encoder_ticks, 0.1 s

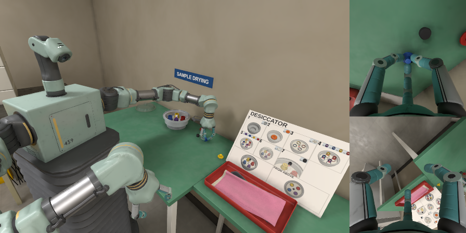R joints 86 30 -76 102 -113 97 132, 489 -30 136, -1 39 -92, 0 92 39, 80, tips 0 -48 147, 41 24 147, -42 24 147. L joints 73 71 -74 72 -129 106 97, 468 578 24, 0 0 -100, -64 77 0, 17, tips 0 16 147, 15 -8 147, -14 -8 147. Torso joints 347. Base. Camera 725 -332 616, -42 79 -44, 87 48 3
3027,2386,1184,3207,764,3147,3551,80,0,-48,147,41,24,147,-42,24,147,2881,2850,1202,2870,578,3258,3150,17,0,16,147,15,-8,147,-14,-8,147,347,0,0,2048

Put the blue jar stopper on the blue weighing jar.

3027,2386,1184,3206,764,3147,3551,80,0,-49,147,42,24,147,-42,24,147,2881,2850,1202,2870,578,3258,3150,0,0,15,146,14,-8,146,-8,-5,146,347,0,0,2048
